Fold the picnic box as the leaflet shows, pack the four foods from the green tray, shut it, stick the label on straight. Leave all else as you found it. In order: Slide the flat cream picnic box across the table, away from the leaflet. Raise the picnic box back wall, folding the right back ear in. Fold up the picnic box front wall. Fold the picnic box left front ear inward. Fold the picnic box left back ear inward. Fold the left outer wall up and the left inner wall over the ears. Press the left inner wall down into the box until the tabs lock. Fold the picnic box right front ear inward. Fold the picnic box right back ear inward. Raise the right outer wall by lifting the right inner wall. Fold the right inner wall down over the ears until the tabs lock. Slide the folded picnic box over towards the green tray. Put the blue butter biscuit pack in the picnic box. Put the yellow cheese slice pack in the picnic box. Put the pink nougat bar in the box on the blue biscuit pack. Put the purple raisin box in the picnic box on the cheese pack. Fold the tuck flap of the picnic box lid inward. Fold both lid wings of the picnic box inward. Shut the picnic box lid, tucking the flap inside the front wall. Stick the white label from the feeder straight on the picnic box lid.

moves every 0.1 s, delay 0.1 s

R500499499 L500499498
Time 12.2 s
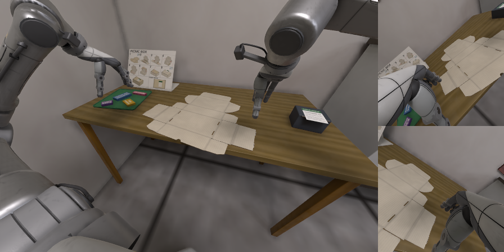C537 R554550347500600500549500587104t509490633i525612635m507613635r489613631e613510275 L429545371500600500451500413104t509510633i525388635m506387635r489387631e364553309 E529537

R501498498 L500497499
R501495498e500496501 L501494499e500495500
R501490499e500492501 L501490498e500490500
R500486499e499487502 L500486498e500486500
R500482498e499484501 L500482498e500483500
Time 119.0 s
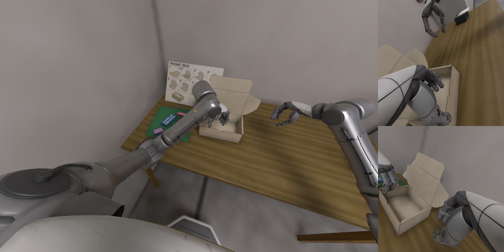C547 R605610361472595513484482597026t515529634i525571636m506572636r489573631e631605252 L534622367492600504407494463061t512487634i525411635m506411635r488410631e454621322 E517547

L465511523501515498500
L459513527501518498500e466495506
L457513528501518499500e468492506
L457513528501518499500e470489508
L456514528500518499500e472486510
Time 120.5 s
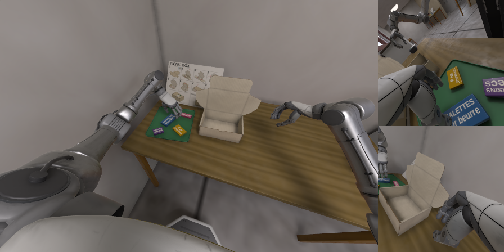C547 R606610361472595513484482597026t515529634i525571636m506572636r489573631e631605251 L470640407507599510415501553071t511493634i525406635m506405635r488404631e420597338 E517547

L491500502
L498499500
hold
L501499498500500500500
L501500498
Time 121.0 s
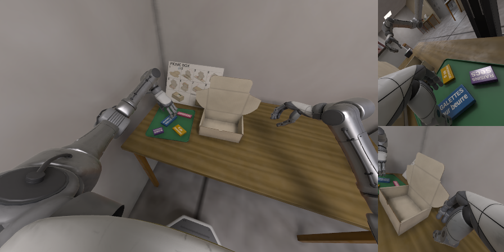C547 R606610361472595513484482597026t515529634i525571636m506572636r489573631e631605251 L463641410508599510421500561071t511493634i525406635m506405635r488404631e420594340 E517547

L501505499500499500500
L502510500
L502517501500498500500
L503522501500497500500
L502522500
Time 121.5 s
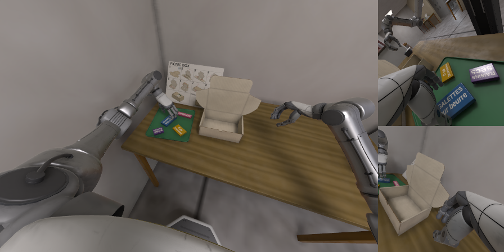C547 R606610361472595513484482597026t515529634i525571636m506572636r489573631e632605251 L463645410508599510420500561071t511493634i525406635m506405635r488404631e422595340 E517547

L500518499
L499511498
L500506498
L500503498
hold
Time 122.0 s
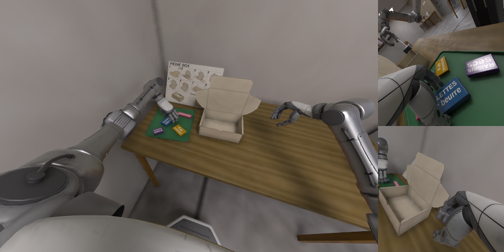C547 R606610361472595513484482597026t515529634i525571636m506572636r489573631e631605251 L464655411508599510419500559071t511493634i525406635m506405635r488404631e425596340 E517547

hold
Lt500498500i500502500m500502500r500501500
Lt501494500i500505500m500505500r500505500
Li500505500
Lt501495500i500505500m500505500r500505500
Lt501496500i500505500m500505500r500505500
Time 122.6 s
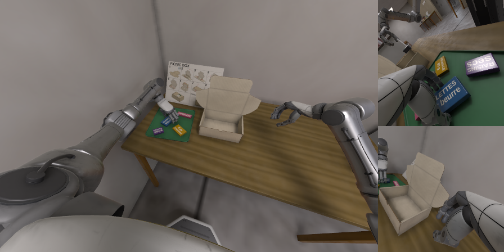C547 R606610361472595513484482597026t515529634i525571636m506572636r489573631e631605251 L464655411507599510419500559062t512488634i525410635m506409635r488408631e425597339 E517547

Lt501496500i500505500m500505500r500505500
Lt501496500i500505500m500505500r500505500
Lt500501500i499500500m500501500r500505500
Lt500494500i500503500m500501500r500505500
Lt501486498i500506499m500502499r500501500
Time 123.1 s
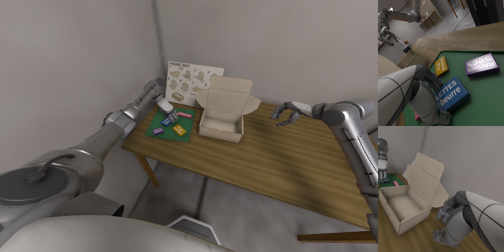C547 R606610361472595513484482597026t515529634i525571636m506572636r489573631e631605251 L464655411507599510419500559055t513486634i525415636m506415636r489416632e425597340 E517547

L500498499t501481498i499509499m500504499r500503499
L500494499t501483498i499509499r500504499
L500488498t501483498i499511499m500507499
L499480498t501483498
L499474498t501483497
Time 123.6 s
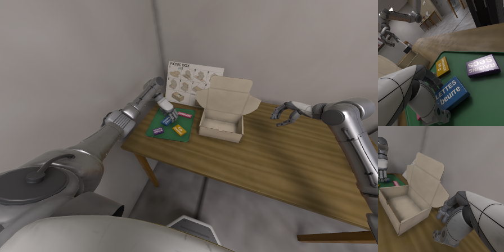C547 R606610361472595512484482597026t515529634i525571636m506572636r489573631e631605251 L464653411507599510419500559051t513483634i525416635m506416635r488417631e425596339 E517547

L500477498t501482497m500505499
L500485498t501482497
L500492499t501482497
Lt501482497
Lt500482497
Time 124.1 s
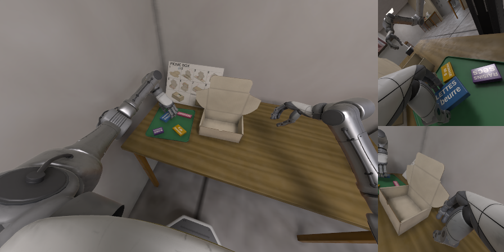C547 R606610361472595513484482597026t515529634i525571636m506572636r489573631e631605251 L464644411507599510419500559050t513483634i525417636m506417635r488417631e422595340 E517547

Lt500483497
Lt500483497
Lt500482497
Lt500482497
L500498498t500482497
Lt500482497
Lt500482497
Lt500482497
Lt500482497
L503498497t500482497
L509496495500499500500t500482497
L521492493500498500500t500482497
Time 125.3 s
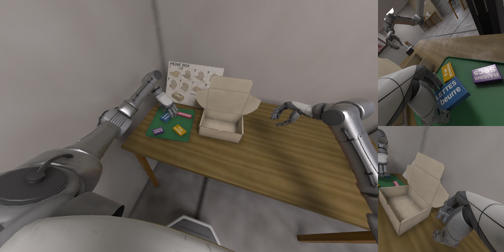C547 R606610361472595513484482597026t515529634i525571636m506572636r489573631e632605251 L465644410507599510419500559050t513483634i525417636m506417635r488417631e422595340 E517547

L534487489500496500500t500482497
L543485486500495500500t500482497
L547484485500495500500t499482497
L548483485500495499500t499482497
L548483485500495499500t499482497
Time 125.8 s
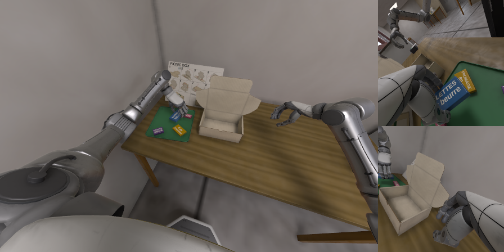C547 R606610361472595512484482597026t515529634i525571636m506572636r489573631e631605251 L483638405506599510415500553050t513483634i525417636m506417635r488417631e426600338 E517547

L549485485500495499500t499482497
L549486486500495500500t499482497
L549488485500495500500t499482497
L550489485501495499500t499482497
L550492486500494499500t499482497
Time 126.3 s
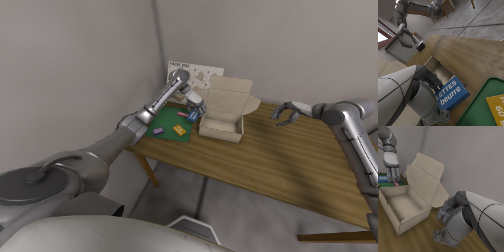C547 R606610361472595512484482597026t515529634i525571636m506572636r489573631e631605251 L511630398505599511410500544050t513483634i525417636m506417635r488417631e439602338 E517547

L550494487500494499500t499482497
L550495486501495499500t499482497
L550496486501495500500t499482497
L548499487500495500500t499482497
L544504488500495499500t499482497
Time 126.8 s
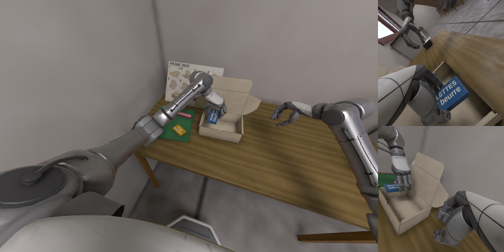C547 R606610361472595513484482597026t515529634i525571636m506572636r489573631e631605251 L539627391504599511406500534050t513483634i525417636m506417635r488417631e456602338 E517547

L536510491501496499500t499482497e521495498
L527518493501497499500t499482497e510492502
L517527496501498499500t498482497e506496501
L509535498t498482497e507504496
L505539499t498482497
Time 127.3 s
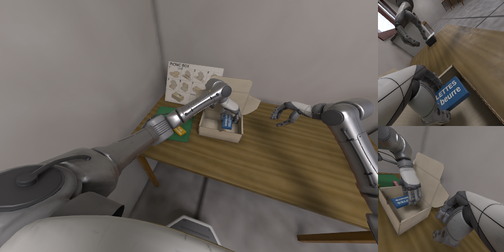C547 R605610361472595513484482597026t515529634i525571636m506572636r489573631e631605251 L557636386503599512404500528050t513483634i525417636m506417635r488417631e465600337 E517547

L502538500t498482497
L500530500t498482497
L499521499t498482497
L498512499500499500500t499491499i500505499m500502500r500501500
Lt500499500i500501500m500501500r500501500
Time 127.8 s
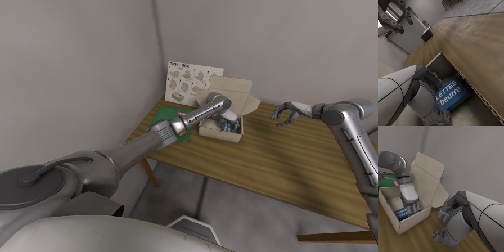C547 R605610361472595513484482597026t515529634i525571636m506572636r489573631e631605251 L560654387504599512404500528050t513483634i525417636m506417635r488417631e469604333 E517547

L499500499t500501500i500499500m500499500r500499500
L499499499
Lt500499500i500499500m500499500r500498500
Lt500500499i500499500m500499500
Lt499504500i500495500m500495500r500495500
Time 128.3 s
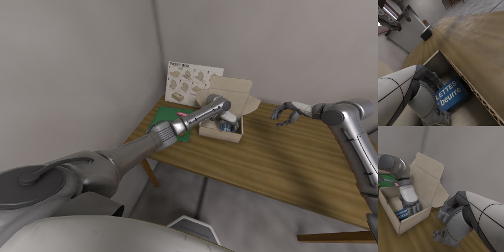C547 R605610361472595513484482597026t515529634i525571636m506572636r489573631e631605251 L560655387503599512404500527055t513486634i525415636m506415635r488415631e469605333 E517547

Lt499507500i500491500m500491500r500492500
Lt499507500i500492500r500491500
Lt499503500
hold
L498498499
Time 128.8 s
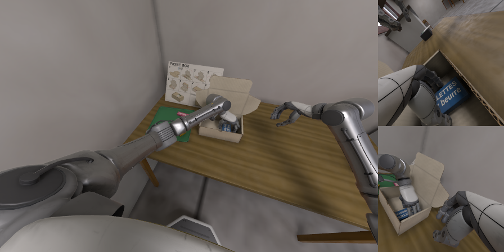C547 R605610361472595513484482597026t515529634i525571636m506572636r489573631e631605251 L560655387503599512404500527071t511493634i525406636m506406635r488405631e469605333 E517547

hold
hold
hold
L498490500
L498477500
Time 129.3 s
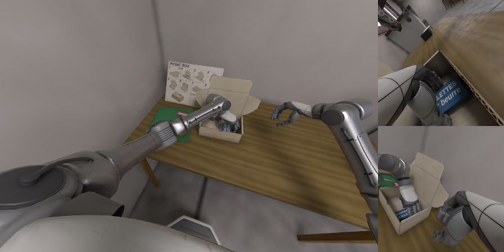C547 R605610361472595513484482597026t515529634i525571636m506572636r489573631e631605251 L559655387503599512404500527071t511493634i525406636m506406635r488405631e469605333 E517547

L498460499
L496449499500499500500
L487451499499496500500
L476461500499492500500t500498500i500501500m500502500r500502500
L462476501498488499500t500497500i500500499m500501500
